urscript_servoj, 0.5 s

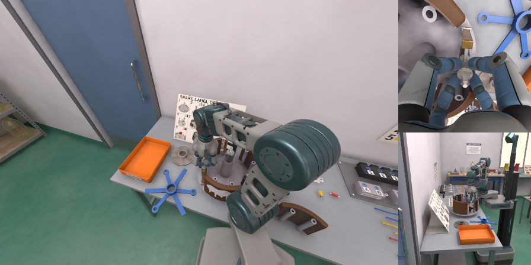R joints -28 -19 -9 128 0 61 -15, 389 267 172, 0 0 -100, 49 87 0, 22, tips 0 -20 158, 21 0 158, 0 22 158, -22 0 158. Torso joints 585. Base. Camera 18 186 740, 68 20 -71, 28 -96 0
servoj([-0.4828, -0.3250, -0.1492, 2.2294, 0.0009, 1.0651, -0.2552])
rq_move(219)
set_thumb([0.000, -0.020, 0.158])
set_index([0.021, 0.000, 0.158])
set_middle([0.000, 0.022, 0.158])
set_ring([-0.022, 0.000, 0.158])
set_torso([0.585])
set_base([0.000, 0.000, 0.0000])

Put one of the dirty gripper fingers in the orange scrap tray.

servoj([-0.4829, -0.3262, -0.1477, 2.2365, 0.0026, 1.0547, -0.2547])
rq_move(247)
set_thumb([0.000, -0.003, 0.150])
set_index([-0.002, 0.000, 0.145])
set_middle([0.000, -0.002, 0.145])
set_ring([0.002, 0.000, 0.145])
set_base([0.000, 0.000, -0.0003])
